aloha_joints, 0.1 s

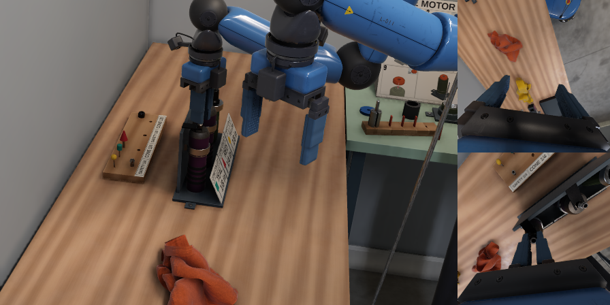R joints 48 9 104 0 -112 -146, 351 -512 189, 0 -1 -100, -99 -14 0, 15. L joints -32 61 52 0 -113 32, 626 -121 396, 0 0 -100, 0 100 0, 94. Torso joints 812. Base. Camera 1371 385 881, -68 -54 -50, -66 75 8
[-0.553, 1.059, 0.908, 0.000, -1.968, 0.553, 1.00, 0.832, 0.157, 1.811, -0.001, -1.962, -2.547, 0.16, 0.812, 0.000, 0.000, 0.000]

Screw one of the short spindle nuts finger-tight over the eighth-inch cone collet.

[-0.553, 1.062, 0.904, 0.000, -1.966, 0.553, 1.00, 0.831, 0.154, 1.807, -0.004, -1.957, -2.070, 0.10, 0.812, 0.000, 0.000, 0.000]
